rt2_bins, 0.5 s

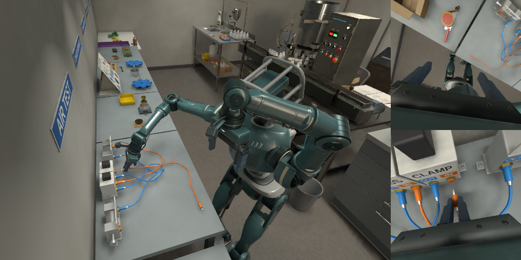R 534 -431 52, 40 -13 -90, -29 -96 1, 11. L 392 139 501, 0 0 -100, 0 -100 0, 110. Base. Camera 777 482 952, -50 -64 -58, -81 59 5

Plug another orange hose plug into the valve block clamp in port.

0 136 125 128 127 127 129 255 128 128 128 128 128 128 0 128 128 128
